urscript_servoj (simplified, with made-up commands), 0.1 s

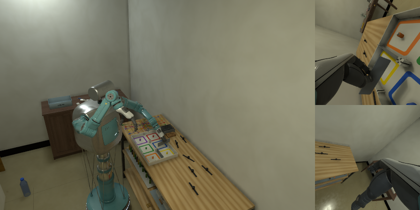R joints 115 31 -50 71 65 -115 30, 505 -258 638, 0 0 -100, 100 0 0, 96, tips 15 -12 123, 21 106 124, 4 106 125. L joints 7 59 -25 109 30 -40 0, 467 364 109, 32 29 -90, -82 57 -10, 0, tips 16 -42 123, 21 -53 125, 3 -52 125. Torso joints 446. Base. Camera 1213 -1214 1406, -41 79 -46, 88 48 3
right: servoj([2.0032, 0.5442, -0.8684, 1.2412, 1.1429, -2.0116, 0.5202])
right: rq_move(0)
right: set_thumb([0.015, -0.012, 0.123])
right: set_index([0.021, 0.106, 0.124])
right: set_middle([0.004, 0.106, 0.125])
left: servoj([0.1295, 1.0320, -0.4340, 1.9099, 0.5222, -0.7065, -0.0060])
left: rq_move(255)
left: set_thumb([0.016, -0.042, 0.123])
left: set_index([0.021, -0.053, 0.125])
left: set_middle([0.003, -0.052, 0.125])
set_torso([0.446])
set_base([0.000, 0.000, 0.0000])

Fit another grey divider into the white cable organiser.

left: servoj([0.1280, 1.0092, -0.4413, 1.8973, 0.4994, -0.7008, -0.0073])
left: set_thumb([0.023, -0.083, 0.096])
left: set_index([0.018, -0.024, 0.108])
left: set_middle([0.005, -0.037, 0.116])
set_base([0.000, 0.000, -0.0003])
